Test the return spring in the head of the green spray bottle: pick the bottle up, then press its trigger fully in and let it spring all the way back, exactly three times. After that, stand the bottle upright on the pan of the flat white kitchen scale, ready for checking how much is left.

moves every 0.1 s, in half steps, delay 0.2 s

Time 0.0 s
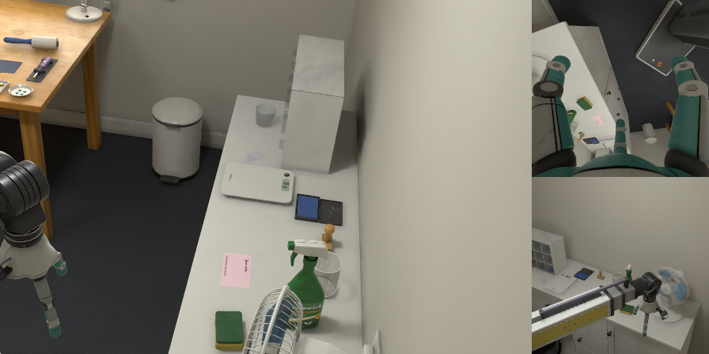C536 R417723451501600500436501577142t500418647i571541647m429541647e397661465

hold
R506500508498504501500t500501500i499500500m501500500
R515500519495512503500t500510503i488493504m512493504
R527500535493522504500t500501500i499499500m501499500
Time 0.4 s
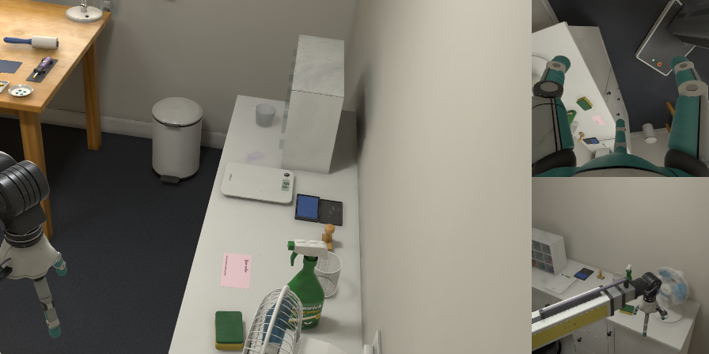C536 R417723451501600500436501577142t500418647i571541647m429541647e397661465

R538498547489530507500t500502499i499499499m501499499
R546498554486536506500t500501498i501500498m499500498
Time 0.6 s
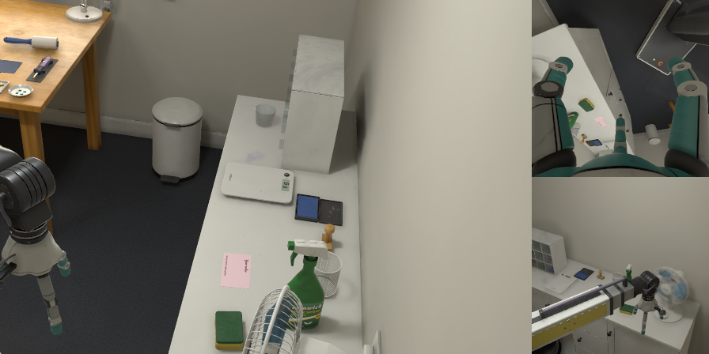C536 R419723454499600498440502580135t500423648i565538649m435538649e398661467

R549496552484536504500t500503499i498499499m502499499
R548496550483536501500t500504500i497499499m503499499
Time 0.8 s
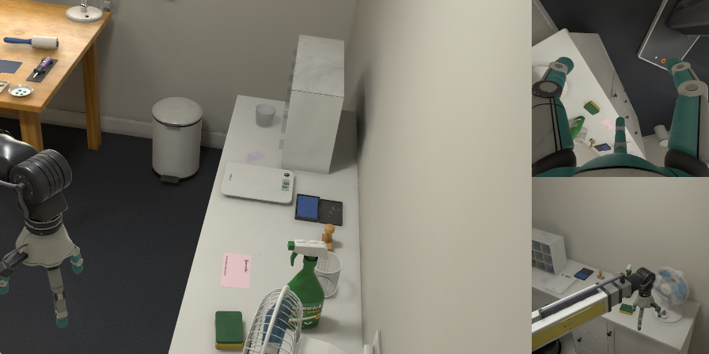C536 R423722459496600494450503586137t500423647i566538648m434538648e402661472

R549496546483536501500t500504500i497498499m503498499
R551496545484538499500t500504500i496498500m504498500
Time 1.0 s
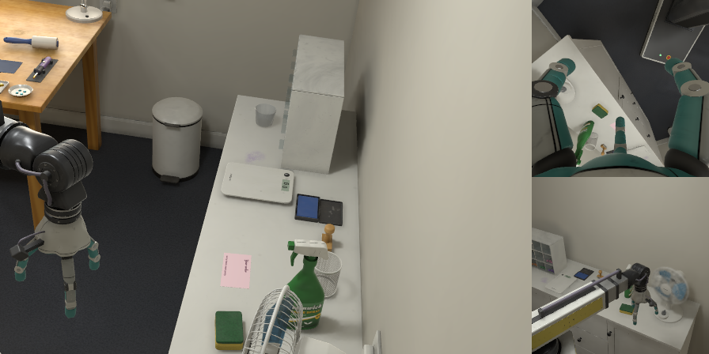C536 R428722464494599489461508592133t500425646i565537647m435537647e408661479

R553494545482538497500t500503500i496498500m504498500
R554494543483536495500t500502500i496498500m504498500
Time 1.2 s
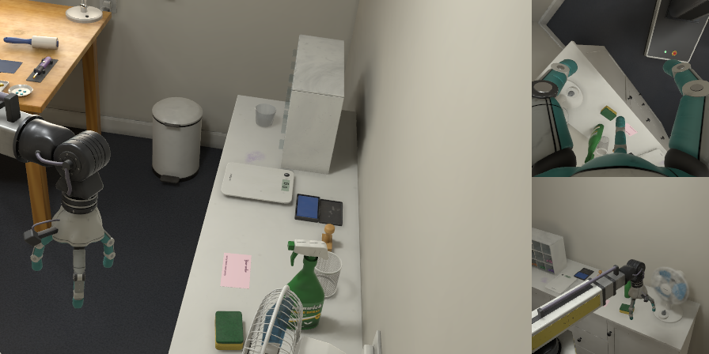C536 R433722468492598484473514595128t500428647i562536646m438536646e413661485

R554492541481534492500t500502500
R555492540482534490500t500502500
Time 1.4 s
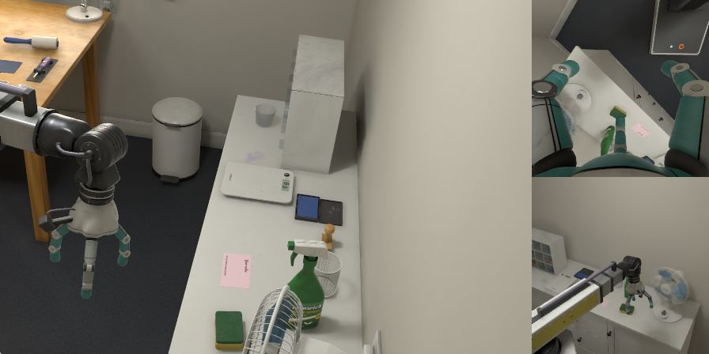C536 R438721473491597479486520597123t500430647i560535647m440535647e419661491

R557492540483536488500t500509501i486492501m514492501
R557492540483536487500t500499500i500499500m500499500
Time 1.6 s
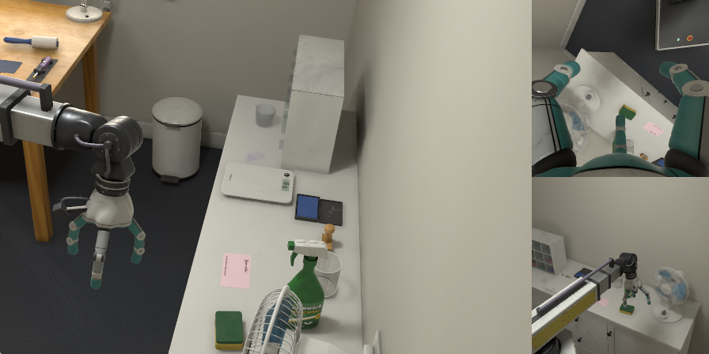C536 R444720476491596473498527596119t500431647i558534646m442534646e424661496

R559490539483534487500t500499500i503502500m497502500
R559490539483532487500
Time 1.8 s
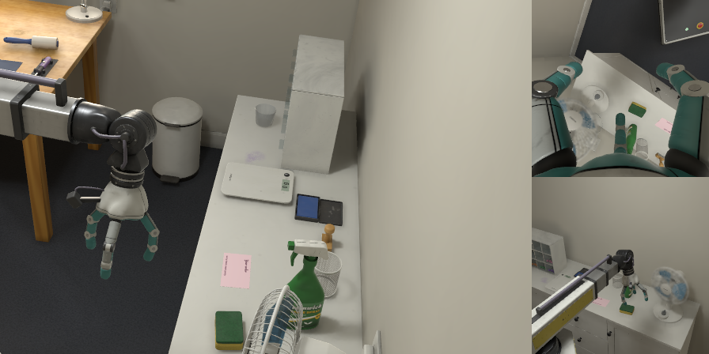C536 R449719481491595469511532594107t500436647i552530647m448530647e429661502

R562490537482532484500
R562490537482534482500
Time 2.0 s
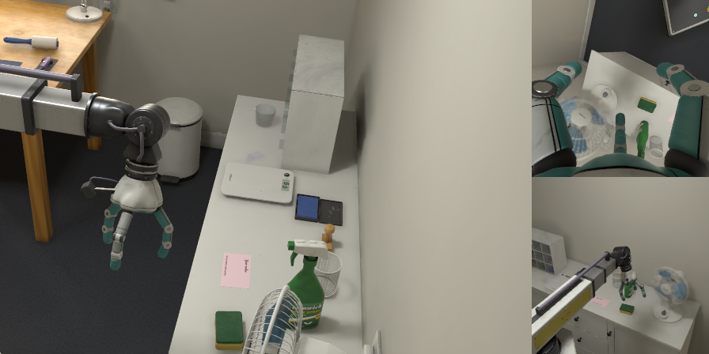C536 R454719483492593465520536591113t500433647i555532647m445532647e435661507

R564488538485534481500
R565488541485532481500
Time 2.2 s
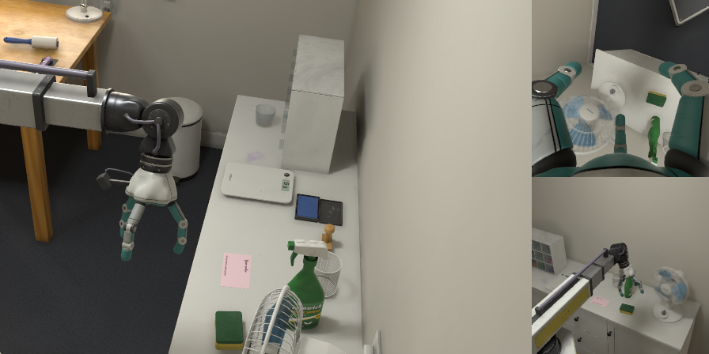C536 R460717487492592461532540586117t500433647i558534647m443534647e440661513

R566488539485530481500
R568488539484530478500
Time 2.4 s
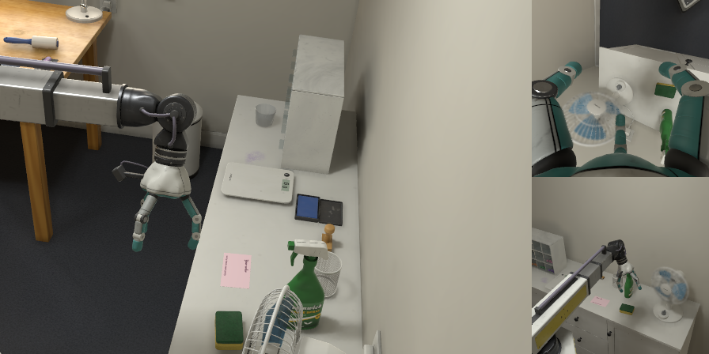C536 R468716492493589456548542577118t500433647i558534647m442534647e446661518

R568486539484530476500
R568486539487530475500
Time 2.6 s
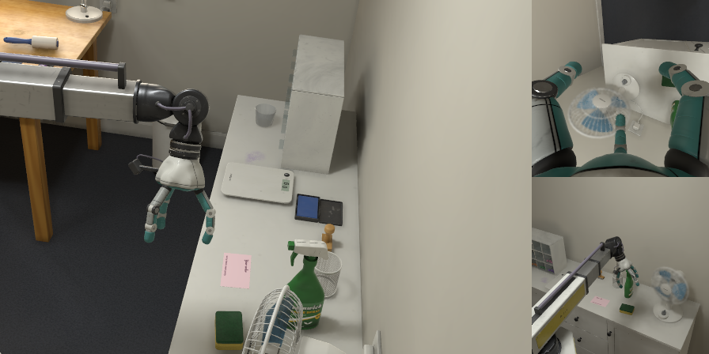C536 R473715495494588452556543571118t500433647i558534647m442534647e452661523

R569488540487530475500
R569486540487528475500
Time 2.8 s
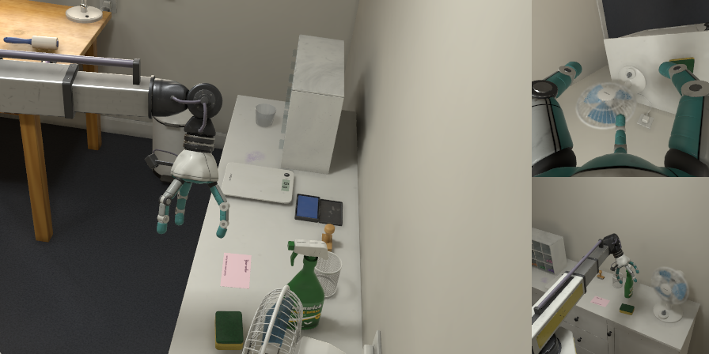C536 R480714498496585448566541562118t500433647i558534647m442534647e458661529

R571486540487528475500
R571484540489528474500
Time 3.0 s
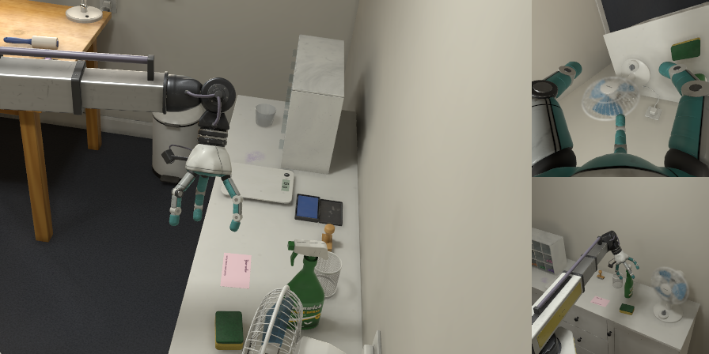C536 R487712502497583445576538553118t500433647i558534647m442534647e464661534

R573484541489528474500
R574484539488526471500
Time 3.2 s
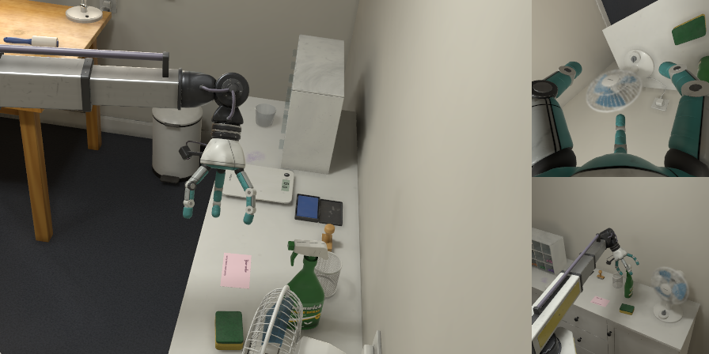C536 R494711506499581441584533544118t500433647i558534647m442534647e470661539

R573486541488526471500
R574486539488526471500
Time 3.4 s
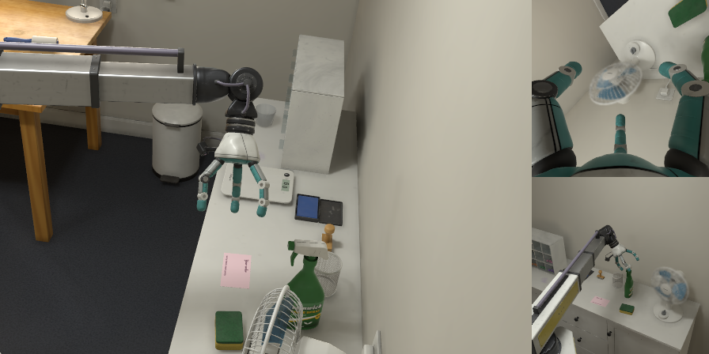C536 R503709511500578437592525531118t500433647i558534647m442534647e477661544

R575484541490526472500
R578484540490526470500
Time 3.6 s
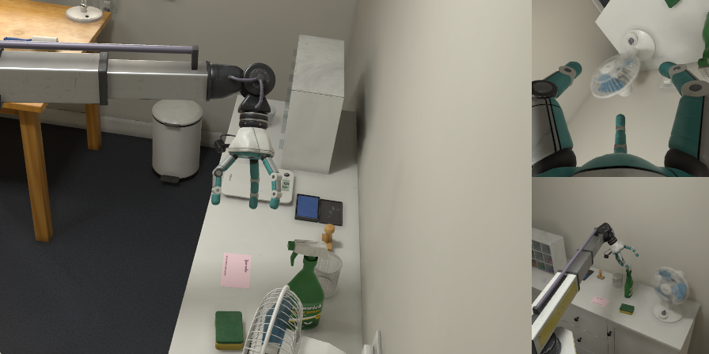C536 R509708514502576435595518524118t500433647i558534647m442534647e483661550

R578484540491524468500
R578484540491524468500
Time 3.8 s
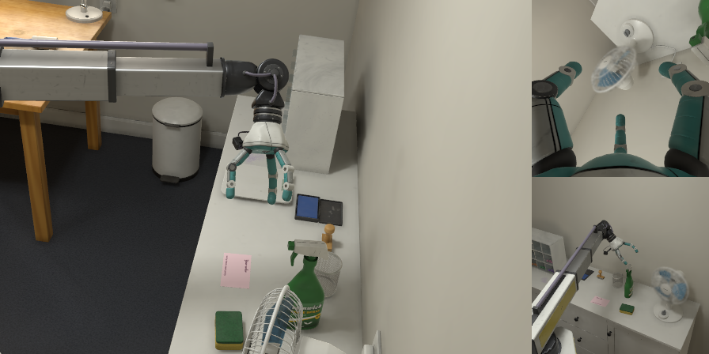C536 R518706519503573431599507512118t500433647i558534647m442534647e490661555

R578484540491524468500
R574484537492522470500
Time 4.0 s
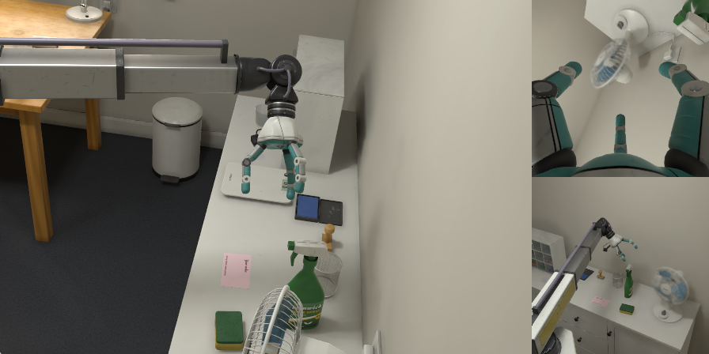C536 R526704523505570429600496504118t500433647i558534647m442534647e497661560

R564486532493518475500
R547488523495512482500
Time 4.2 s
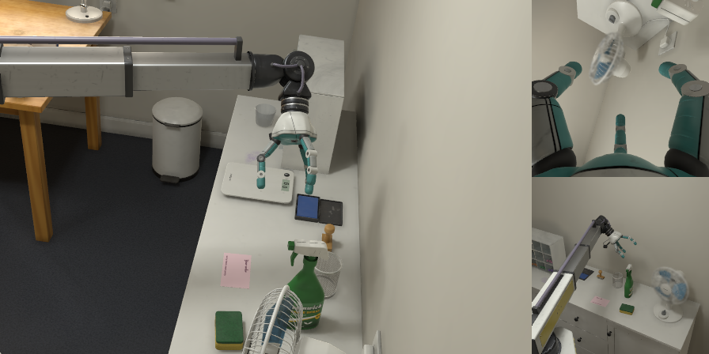C536 R534702527506567426599486495118t500433647i558534647m442534647e504661565

R533492514496508486500
R520496508498506491500
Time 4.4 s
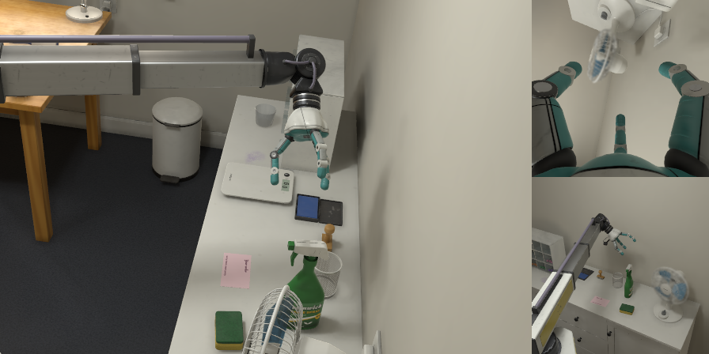C536 R539701529507565425597479491118t500433647i558534647m442534647e511661570

R509498505
hold
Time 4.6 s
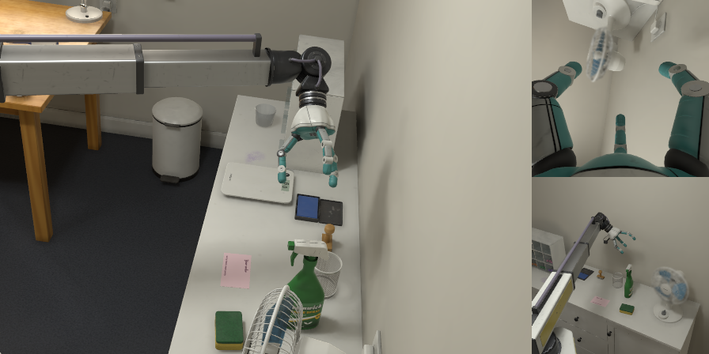C536 R542700531508564424596474488118t500433647i558534647m442534647e514661572

hold
hold
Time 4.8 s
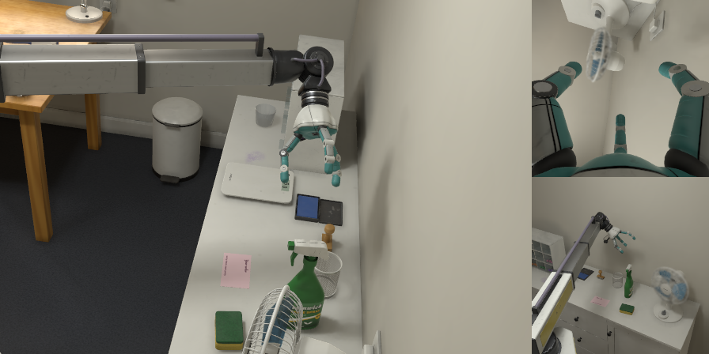C536 R544700532508564423595472487118t500433647i558534647m442534647e515661572

hold
R500508500e498508499
R500522500e498522499
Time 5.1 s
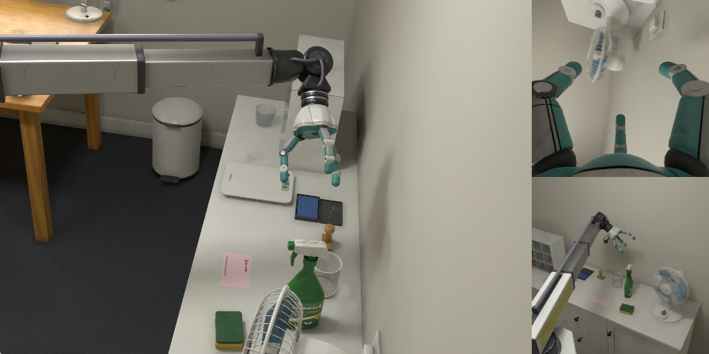C536 R544700532508564423595473487118t500433647i558534647m442534647e515661572

R500538500e498538499
R500550500e499546498
